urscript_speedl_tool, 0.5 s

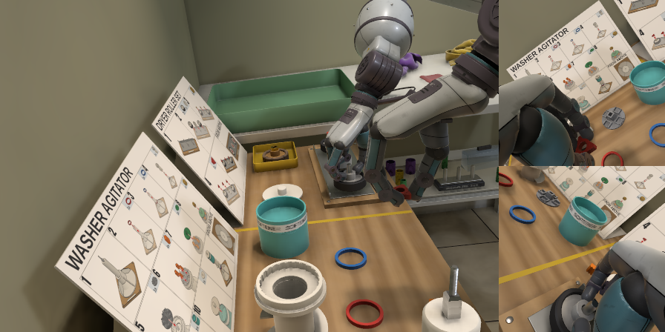R 170 486 940, -4 100 -2, -86 -4 -51, 12, tips 25 34 133, 26 78 136, 9 56 78. L 176 317 556, -7 100 0, 100 7 -6, 11, tips 22 -40 153, 35 -75 155, 9 -67 154. Camera 502, -6 41 91, 99 13 0

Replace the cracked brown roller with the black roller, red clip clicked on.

speedl(in_tool([-0.031, 0.003, -0.114, 0.00, 0.00, 0.00]), a=5) # right
rq_move(213) # right
set_thumb([0.000, -0.005, -0.001]) # right
set_index([-0.001, 0.014, -0.002]) # right
set_middle([0.000, -0.003, 0.026]) # right
speedl(in_tool([0.000, 0.000, 0.000, 0.00, 0.00, 0.00]), a=5) # left
rq_move(255) # left
set_thumb([0.000, 0.000, 0.000]) # left
set_index([0.000, 0.000, 0.000]) # left
set_middle([0.000, 0.000, 0.000]) # left
